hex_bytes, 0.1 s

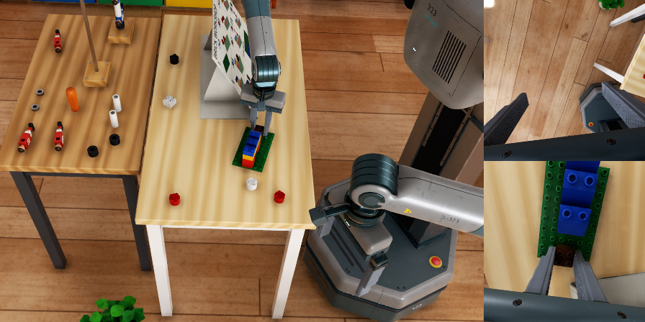R 117 1338 1172, 0 100 0, -96 0 28, 30. L 239 961 515, 0 100 0, -44 0 90, 128. Base. Camera 1365, 4 79 61, 100 -5 0

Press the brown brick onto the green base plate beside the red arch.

801800814800800800FFF800800800800800800000800800800
